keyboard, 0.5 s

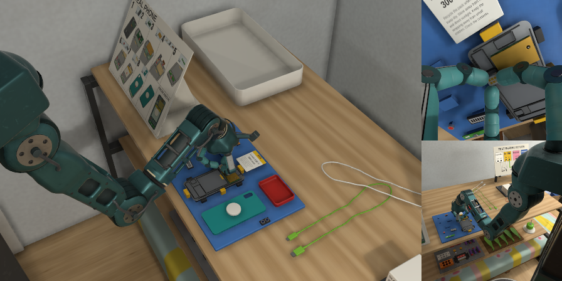R -23 1012 910, 0 100 0, -52 0 -85, 13, tips 0 -13 137, 13 8 136, -13 8 137. Base. Camera 1041, -4 70 71, 100 5 0

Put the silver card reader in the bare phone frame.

> f2 w2 e1 x13
